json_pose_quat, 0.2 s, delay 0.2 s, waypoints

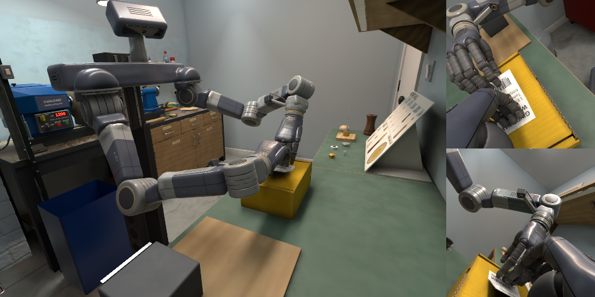R 553 -3 122, 0 73 -68, 1 68 73, 31, tips 15 20 124, 21 66 125, 4 66 125, -13 67 122, -27 69 109. L 549 106 104, -8 16 -98, 0 99 16, 55, tips 15 -11 124, 21 -82 125, 4 -81 125, -12 -82 121, -28 -85 109. Base. Camera 763 -605 388, -51 80 -32, 85 52 -6
{"right": {"position": [0.553, -0.003, 0.122], "rotation": [0.000, 0.005, 0.917, 0.400], "gripper": 0.031, "thumb": [0.015, 0.020, 0.124], "index": [0.021, 0.066, 0.125], "middle": [0.004, 0.066, 0.125], "ring": [-0.013, 0.067, 0.122], "little": [-0.027, 0.069, 0.109]}, "left": {"position": [0.549, 0.106, 0.104], "rotation": [0.040, 0.003, -0.996, -0.081], "gripper": 0.055, "thumb": [0.015, -0.011, 0.124], "index": [0.021, -0.082, 0.125], "middle": [0.004, -0.081, 0.125], "ring": [-0.012, -0.082, 0.121], "little": [-0.028, -0.085, 0.109]}, "base": [0.000, 0.000, 0.000]}

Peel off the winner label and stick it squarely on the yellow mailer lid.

{"right": {"position": [0.554, -0.007, 0.124], "rotation": [-0.002, 0.013, 0.916, 0.401], "gripper": 0.028, "thumb": [0.015, 0.024, 0.124], "index": [0.022, 0.067, 0.126]}, "left": {"position": [0.549, 0.106, 0.100], "rotation": [0.044, 0.003, -0.995, -0.088], "gripper": 0.060, "index": [0.021, -0.081, 0.125], "middle": [0.003, -0.092, 0.127], "ring": [-0.012, -0.083, 0.121]}, "base": [0.000, 0.001, 0.000]}
